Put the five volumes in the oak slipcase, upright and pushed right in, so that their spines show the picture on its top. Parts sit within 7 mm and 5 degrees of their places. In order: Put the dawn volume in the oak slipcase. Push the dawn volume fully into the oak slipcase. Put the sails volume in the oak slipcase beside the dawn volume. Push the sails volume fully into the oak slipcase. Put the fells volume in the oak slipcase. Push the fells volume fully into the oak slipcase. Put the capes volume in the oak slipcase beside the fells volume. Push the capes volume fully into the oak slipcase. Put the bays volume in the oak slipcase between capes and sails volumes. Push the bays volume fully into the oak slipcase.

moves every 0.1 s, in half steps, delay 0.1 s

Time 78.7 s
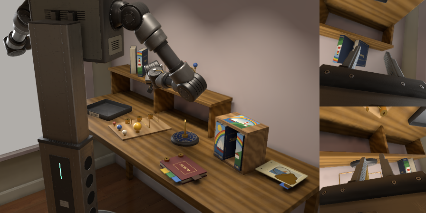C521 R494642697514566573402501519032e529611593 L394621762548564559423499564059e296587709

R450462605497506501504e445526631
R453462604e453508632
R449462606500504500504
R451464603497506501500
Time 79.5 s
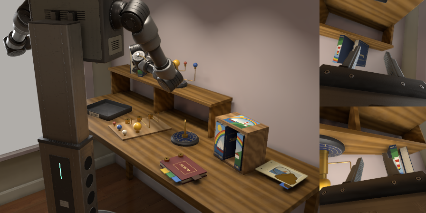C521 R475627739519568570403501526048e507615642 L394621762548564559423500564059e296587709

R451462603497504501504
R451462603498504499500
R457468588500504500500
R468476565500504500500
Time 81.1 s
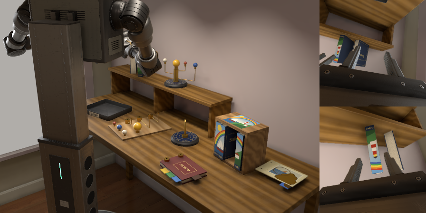C521 R461616769522570568405501530055e483604668 L394621762549564559423500564059e296587709

R503506508
R506514520
R510526540499500502500
R514534555
R517540563
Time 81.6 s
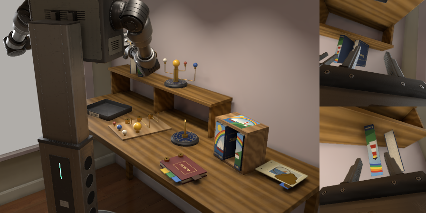C521 R462619773522570568405500530055e480603668 L394621762548564559423500564059e296587709

R519540564
R515530549500498500500
R509520533
R504508515
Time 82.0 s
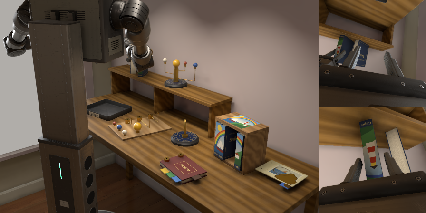C521 R466626785521571568405500530055e473599673 L393621762548564559423500564059e296587709

hold
hold
R501500498500500500460
R501502498499500502460
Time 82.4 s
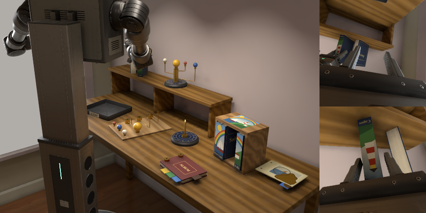C521 R466627787521570568404500529055e472597675 L394621762549564559423500564059e296587709

R500500500499500502460
R500500500500500500464
hold
hold
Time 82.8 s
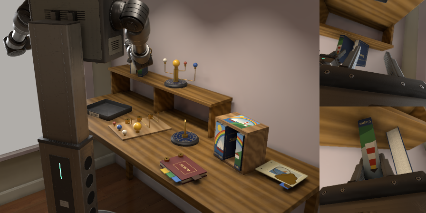C521 R466628787521571568404500529033e472597675 L394621762549564559423500564059e296587709

R499484497 L509506509498494499500
R496466489503498497500 L521512521498488499500
R490446469509494491500 L543522540499478502500
R482436443516490485500 L560526552499470502500
R476432414521484483500 L575526556499464502500
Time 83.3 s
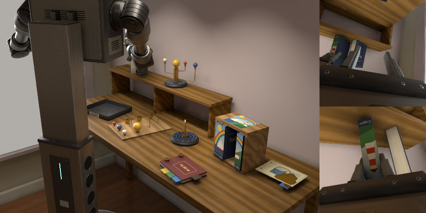C521 R466624784521570568404502528033e475599673 L397624766544565562418500558059e303591711

R478440400521482483500 L582522555497462501500
R485468388517480488500 L589512552497462501500
R495496386511482494500 L592502549497464501500
R507520384506482501500 L595492541497466501500
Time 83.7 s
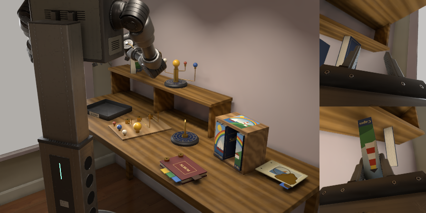C521 R461614766520560578402510518033e491605664 L413629778527566570407501536059e327598717

R513528389505484502500 L595482532497468501503
R516534388505484504500 L597472524496470500500
R518534389505484504500 L596464520496474500500
R518536387504484506500 L594458515496478500500
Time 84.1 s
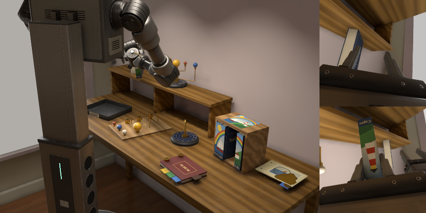C521 R463620744510558581401508507033e506612646 L432626785511569572401500515062e354596721

R518536389505484504500 L588458509497480501500
R518536389505484504500 L570466506498484499500
R518534389505484504500 L548476502498490499500
R518534387504484506500 L522488501
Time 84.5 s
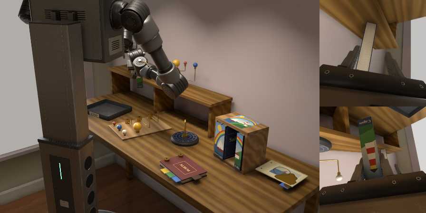C521 R466628722499558582400505496033e515618622 L449619787501571571400500501062e377588723

R516534388504484506500 L504492500500498500500
R516536388504484506500
R516536388505484504500e554452391
R517536387503484503500
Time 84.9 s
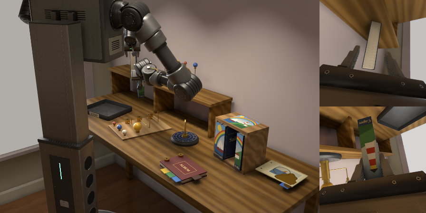C521 R469636700488556582401501485033e528612598 L452618788499571570400500498062e381586722

R519536386503486503500 L501500498
R519534390502488505500
R524534390502492505500
R530532391
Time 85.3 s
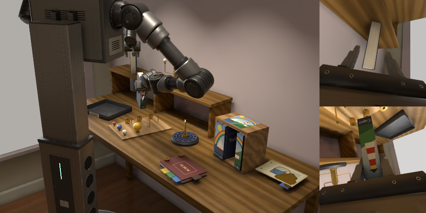C521 R473644678478555580403498475033e537601579 L452618787499571570400500498062e381586722

R537532390501504503500
R545528393500510504500
R550524395500516504500
R558522397499524502500
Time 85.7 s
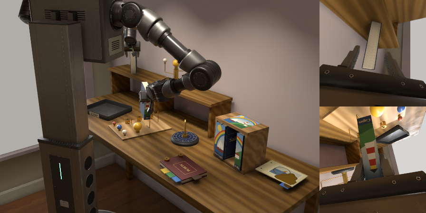C521 R480651657478555581403496476033e541588564 L452618787499571570400500498062e381586722

R562518399497530501500
R570516400497536501500
R575512404497540501500e491472463
R581512405497546501500
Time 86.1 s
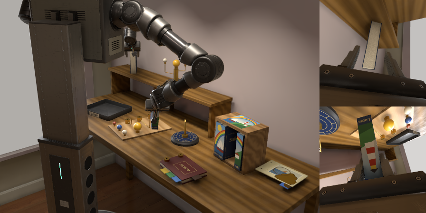C521 R492655636492557582400494495033e540579554 L452618787499571570400500498062e381586722

R582510403496548500500
R582510403496548500500
R580510402496546500500
R579510404497546501500
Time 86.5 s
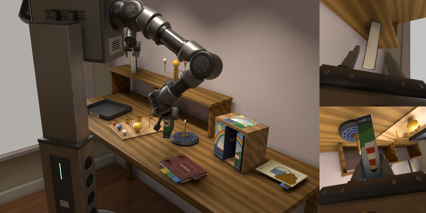C521 R508658617518560578404494526033e537575547 L452618787499571570400500498062e381586722

R581510401496548498500e474486462
R582510399496550498500e473488463
R582510397496550498500e473486463
R580510398496548498500e476484467
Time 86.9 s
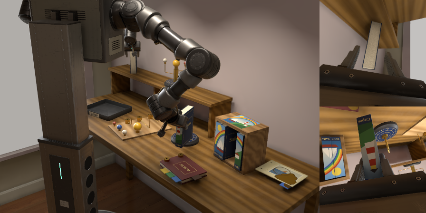C521 R524661598541563566417496555033e533572540 L452618787499571570400500498062e381586722

R579510400496546498500
R578512402496546498500
R573516408496542498500
R565524424496530498500
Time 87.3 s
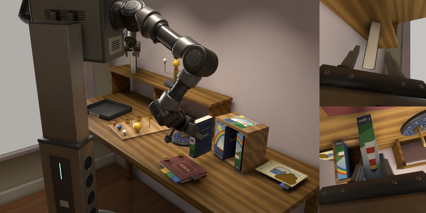C521 R539663578558565549438498578033e531569536 L452618787499571571400500498062e381586722

R554530444499518497500 L497500501
R541530464
R530528474501504498500
R515514487
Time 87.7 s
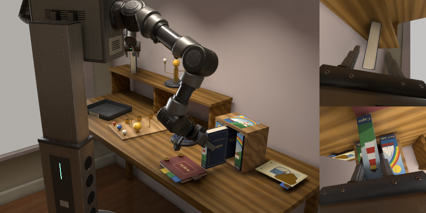C521 R551670566565566538449499586033e530569536 L452618787499571571400500498062e381586722

hold
hold
hold
hold
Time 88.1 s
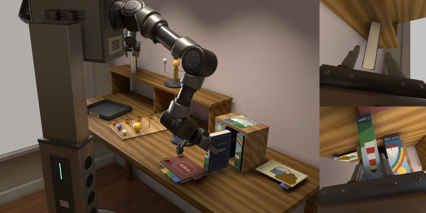C521 R553672564565566538450499586033e530570536 L452618788499571570400500498062e381586722

hold
R500494500500500496500
R504490502500500491500
R514494504504498486500
R521502507509498484500
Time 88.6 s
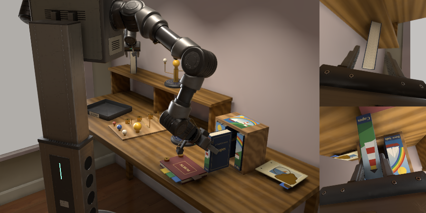C521 R553671564566564538450501587033e530570536 L452618787499571571400500498062e381586722

R518512508508500486500
R510514507505502489500
R503508503
hold
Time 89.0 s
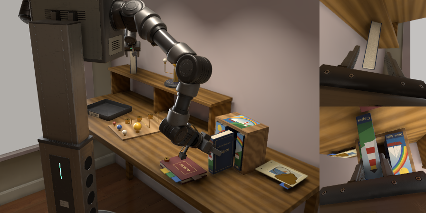C521 R557674566571558540450501586033e525576535 L452618787499571571400500498062e381586722

hold
R496494498503500497500
hold
hold
hold
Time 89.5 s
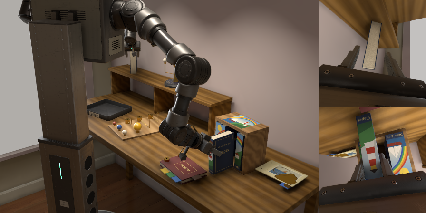C521 R557675565571558541450500586033e524577535 L452618787499571571400500498062e381586722

hold
hold
R497492501
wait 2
R497494501502500496500
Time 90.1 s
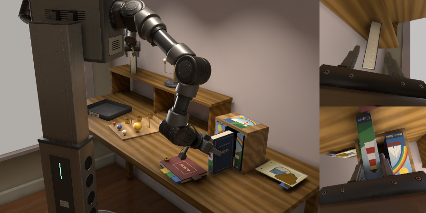C521 R557674566571558541450500586033e524577535 L452618787499571571400500498062e381586722

hold
hold
R503494503502498496500
R506496505
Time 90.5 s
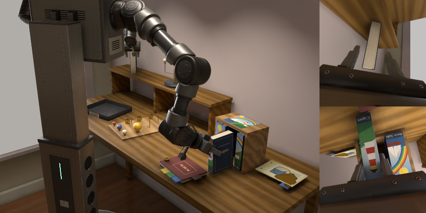C521 R557674566571557541450500586033e524577534 L452618787499571571400500498062e381586722

R512496508
R514498508
R515498511
R515500511
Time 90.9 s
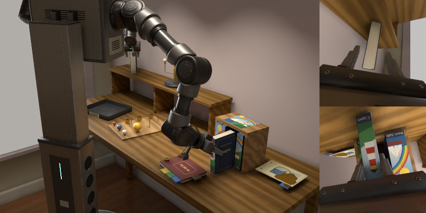C521 R559675567571557542449501586033e525577535 L452618787499571571400500498062e381586722

R520494514500500500500
R528492515498500504500
R541490521495500506500
R549492522498500505500
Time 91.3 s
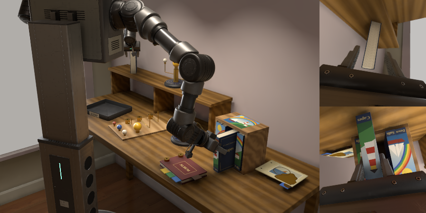C521 R564674570570559541449500586033e529575537 L452617787499571571400500498062e381586722

R547494522498500504500
R541496516
R529496509498500499500
R518496504
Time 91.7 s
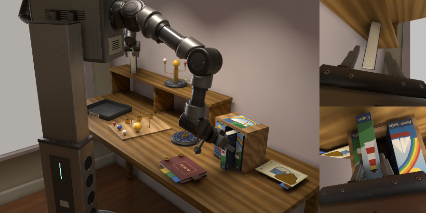C521 R573674574568562540449500586033e536571542 L452618788499571570400500498062e381586722

R506498501
R503502503498500499512
R499502502
hold
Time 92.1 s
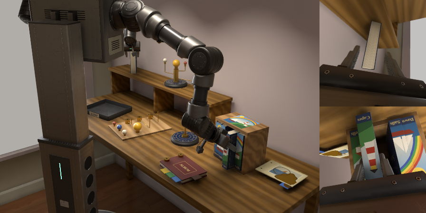C521 R574674574567562540449500586033e537570543 L452618787499571571400500498062e381586722

hold
hold
hold
hold
